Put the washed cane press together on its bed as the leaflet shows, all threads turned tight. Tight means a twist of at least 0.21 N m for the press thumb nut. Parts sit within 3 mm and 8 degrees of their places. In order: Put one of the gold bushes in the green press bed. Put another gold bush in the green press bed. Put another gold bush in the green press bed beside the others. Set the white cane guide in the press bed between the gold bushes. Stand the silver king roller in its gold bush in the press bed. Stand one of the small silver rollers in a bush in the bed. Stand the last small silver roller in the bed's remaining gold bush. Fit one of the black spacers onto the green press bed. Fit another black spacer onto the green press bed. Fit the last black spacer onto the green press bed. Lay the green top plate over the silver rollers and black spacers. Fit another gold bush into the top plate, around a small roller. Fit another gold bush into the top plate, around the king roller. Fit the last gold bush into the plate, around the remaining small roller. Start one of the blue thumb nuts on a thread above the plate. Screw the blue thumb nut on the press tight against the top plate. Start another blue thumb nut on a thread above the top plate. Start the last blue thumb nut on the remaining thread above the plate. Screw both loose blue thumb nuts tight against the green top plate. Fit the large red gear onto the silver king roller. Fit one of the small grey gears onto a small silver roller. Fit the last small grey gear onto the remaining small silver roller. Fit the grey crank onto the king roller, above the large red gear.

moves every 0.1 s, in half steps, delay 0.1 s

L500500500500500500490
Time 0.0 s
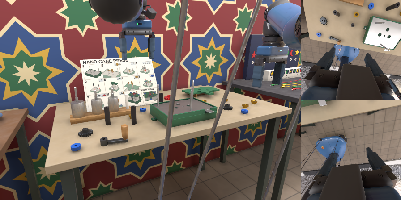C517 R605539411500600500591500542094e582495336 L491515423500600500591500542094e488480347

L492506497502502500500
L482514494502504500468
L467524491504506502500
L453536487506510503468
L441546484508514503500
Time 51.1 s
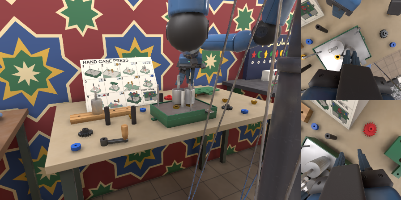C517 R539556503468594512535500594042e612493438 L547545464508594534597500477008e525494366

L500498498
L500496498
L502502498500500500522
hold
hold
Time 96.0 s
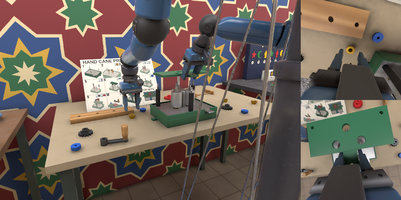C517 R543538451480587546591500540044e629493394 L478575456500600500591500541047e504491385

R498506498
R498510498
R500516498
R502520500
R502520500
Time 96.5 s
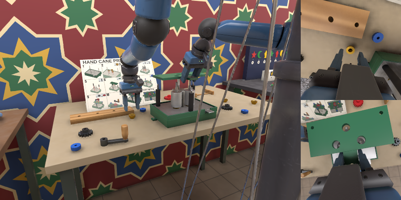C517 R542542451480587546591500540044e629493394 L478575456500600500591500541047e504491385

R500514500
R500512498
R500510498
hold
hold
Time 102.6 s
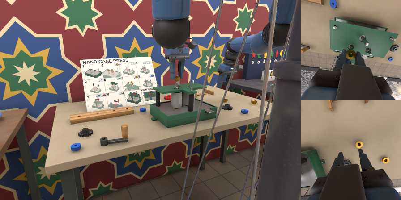C517 R604564509491598520591500541048e611494418 L531539455500600500591500541031e517493378

R519548520496502498500
R508534507498500498500
R502516500
R500504500
hold
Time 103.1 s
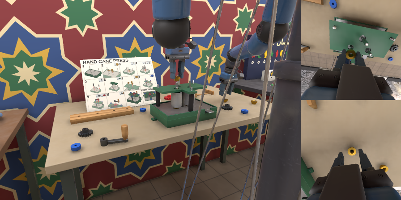C517 R609575514493598516591500541048e612491429 L531539456500600500591500541031e517493378

hold
L500502500
L498506502
L498514500
L500520500
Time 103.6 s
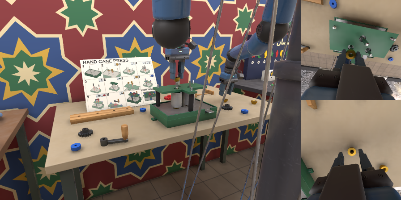C517 R609575514493598516591500541048e612491429 L531540456500600500591500541031e517493378

L500526498
L500532500
L500532500
L500526500
L500520500
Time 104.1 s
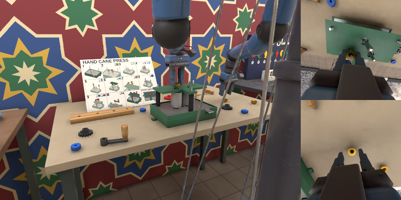C517 R609575514493598516591500541048e612491429 L531547456500600500591500541031e517493377

L500516500
L500510500
hold
hold
L500500500
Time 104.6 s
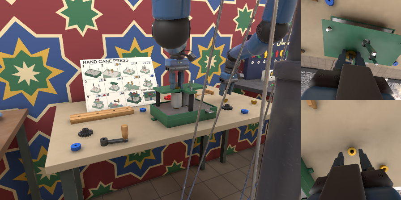C517 R609575514493598516591500541048e612491429 L531551456500600500591500541031e517493377

hold
hold
hold
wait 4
R502516500 L500500500500500500511
R502534500498500500500
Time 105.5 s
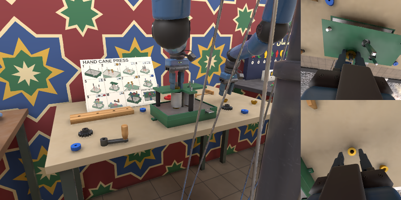C517 R609575514493598516591500541048e612491429 L531551456500600500591500541031e517493377

R502538502
R502532502
R502518500
hold
hold
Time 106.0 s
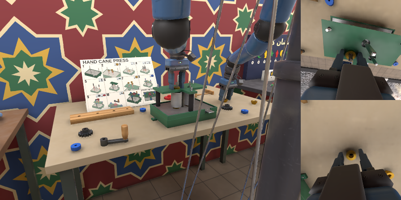C517 R610583514493599515591500541048e612489434 L531551456500600500591500541042e517493377

R500498498500500500460
R500500500500500500460
R500500500500500500460
R500500500500500500460
R500500500500500500469
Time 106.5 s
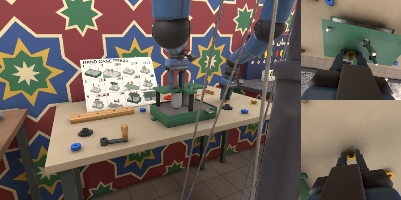C517 R610583514493599515591500541031e612489434 L531551456500600500591500541042e517493377

hold
R498496500 L500496500
R498482498 L498482498
R494466496 L496466496
R483446489 L487452489500498500500
R467432481 L473446480500496500503
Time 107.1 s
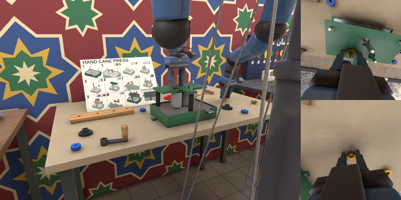C517 R609579514493599515591500541031e612490431 L530547455500600500591500541042e516493376

R448428470 L453456464500494500500
R435430461 L434476451500494500500
R427436456 L420496440500494500500
R423442454 L417510437498494500504
R419446454 L415522437498494500500
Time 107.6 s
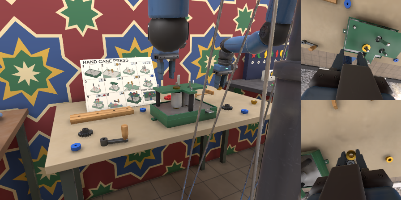C517 R595561506493599516591500540031e610494418 L516538445500600501589499545042e513495366

R419452454 L417530437500494502505
R420454452 L417534437500494502500
R418454451 L417536439500494502500
R416454451 L417536439500494502500
R416456451 L416536439500494502500
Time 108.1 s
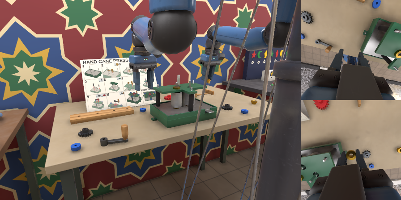C517 R573547492494599516591499540031e608495410 L493546428501600500586499550047e515495351

R416458451 L417538437500494502500
R416458451 L417538437500494502500
R416460451 L417538439500494502500
R415462453 L417536439498494502500
R423470456 L415538439498494502500
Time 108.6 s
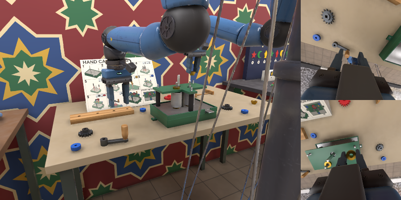C517 R550535479493599516591500540031e604495410 L470556411501600501583499555047e521494348

R433482461 L414540441500494502500
R452496472 L416542441500494502500
R471508484 L418544441500494502500
L428544446498494500500
R496502498 L439542455498494502500
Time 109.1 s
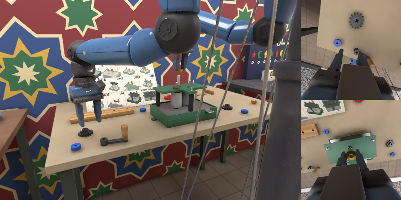C517 R535532470493599515591500540031e599494412 L448567394500600501580499560047e517495356

R500500500 L458538471
L475532484500498502500
L489518493
hold
hold
